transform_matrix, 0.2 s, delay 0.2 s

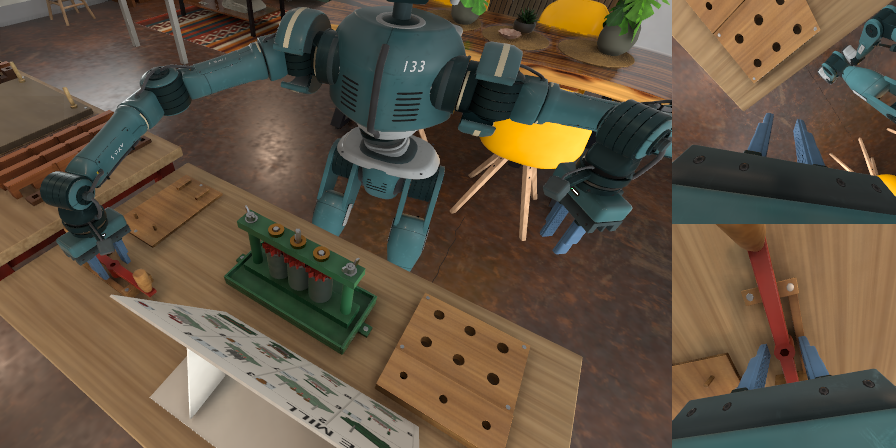R 572 -416 830, 1 -1 -100, 99 -16 1, 41. L 312 387 1031, 1 0 -100, -85 -52 -1, 30. Base. Camera 846 181 1475, -66 -24 -72, -38 92 5
right matrix: 0.160 0.987 0.010 0.572 0.987 -0.160 -0.008 -0.416 -0.007 0.011 -1.000 0.830; gripper: 0.041
left matrix: 0.521 -0.853 0.013 0.312 -0.854 -0.521 -0.001 0.387 0.008 -0.011 -1.000 1.031; gripper: 0.030
base: 0.000 0.000 0.000

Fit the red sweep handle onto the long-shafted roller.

right matrix: 0.160 0.987 0.011 0.573 0.987 -0.160 -0.008 -0.417 -0.006 0.012 -1.000 0.830; gripper: 0.001
